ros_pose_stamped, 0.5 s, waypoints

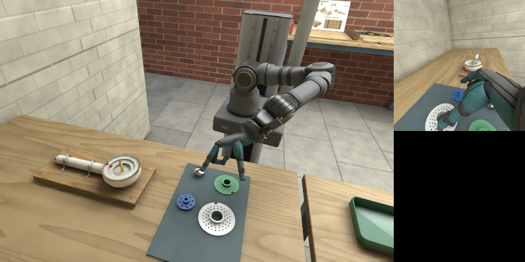R 584 60 113, 76 9 -64, 12 -99 0, 60, tips 13 -11 103, 13 88 104, 5 37 62. Base. Camera 972 146 518, -75 -30 -59, -39 92 3
pose: {position: {x: 0.5837, y: 0.0603, z: 0.1125}, orientation: {x: -0.904, y: -0.053, z: -0.423, w: 0.025}}
gripper: {position: 0.0601}
thumb: {thumb_x: 0.0127, thumb_y: -0.0105, thumb_z: 0.1032}
index: {index_x: 0.0130, index_y: 0.0875, index_z: 0.1044}
middle: {middle_x: 0.0054, middle_y: 0.0369, middle_z: 0.0622}
base: {forward: 0.0000, left: 0.0000, turn_left: 0.000}

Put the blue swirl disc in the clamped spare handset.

pose: {position: {x: 0.5894, y: 0.0265, z: 0.0898}, orientation: {x: -0.901, y: -0.066, z: -0.428, w: 0.032}}
gripper: {position: 0.0460}
thumb: {thumb_x: 0.0127, thumb_y: 0.0006, thumb_z: 0.1043}
index: {index_x: 0.0130, index_y: 0.0753, index_z: 0.1054}
middle: {middle_x: 0.0054, middle_y: 0.0368, middle_z: 0.0629}
